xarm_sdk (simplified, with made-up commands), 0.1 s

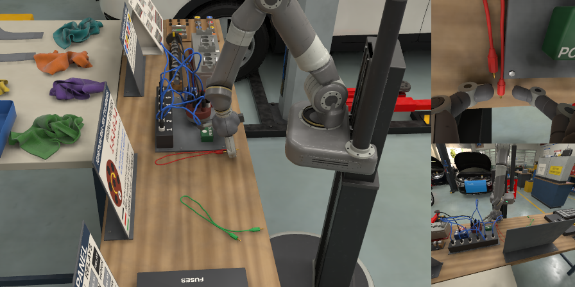R 357 -33 8, -18 -16 -97, 25 -96 11, 27, tips 0 -26 158, 30 124 157, 0 24 161, -30 125 157. Base. Camera 198 1501 1171, 11 -79 -60, -99 -17 3
arm.set_servo_cartesian([356.7, -33.4, 8.4, 173.7, 12.5, 13.4])
arm.set_gripper_position(148)
arm.move_thumb(0.0, -26.1, 158.3)
arm.move_index(30.3, 124.5, 157.0)
arm.move_middle(0.0, 23.8, 160.6)
arm.move_ring(-30.3, 124.6, 157.0)
base.move(0.0, 0.0, 0.0)

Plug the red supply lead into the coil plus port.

arm.set_servo_cartesian([356.5, -34.2, 4.3, 173.7, 12.2, 13.4])
arm.set_gripper_position(147)
arm.move_thumb(0.0, -26.3, 158.3)
arm.move_index(30.3, 124.5, 156.9)
arm.move_middle(0.0, 23.9, 160.5)
arm.move_ring(-30.3, 124.3, 156.8)
base.move(-0.1, 0.0, 0.0)
